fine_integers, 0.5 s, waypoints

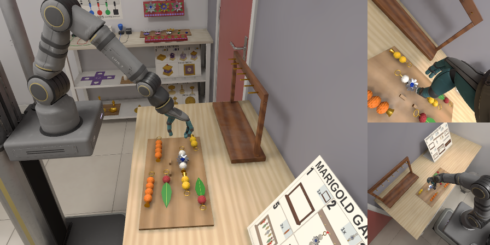R 483 -78 133, -10 -1 -99, 99 -5 -10, 40, tips 13 13 104, 18 65 106, 3 65 105. Base. Camera 449 -884 703, 6 84 -55, 100 -8 -2
48267,-7831,13277,-22323,-21212,1296,3952,1272,1336,10440,1773,6547,10560,342,6550,10533,0,0,0

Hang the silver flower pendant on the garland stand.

49525,-5554,5055,-22697,-21781,15,4014,1271,1324,10469,1769,6568,10562,345,6566,10537,-1,2,0
